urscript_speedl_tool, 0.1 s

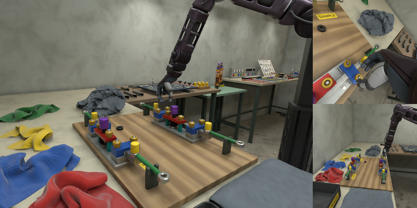R 47 197 836, 15 98 -14, -73 21 65, 28, tips 12 19 104, 20 60 105, 5 60 105, -8 34 55, -19 34 49. Base. Camera 319, 1 25 97, 100 -3 0

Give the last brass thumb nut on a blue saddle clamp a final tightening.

speedl(in_tool([-0.022, 0.007, 0.063, 0.01, 0.09, 0.57]), a=5)
rq_move(166)
set_thumb([0.000, 0.000, 0.000])
set_index([0.000, 0.000, 0.000])
set_middle([0.000, 0.000, 0.000])
set_ring([0.000, 0.000, 0.000])
set_little([0.000, 0.000, 0.000])
set_base([0.000, 0.000, 0.00])
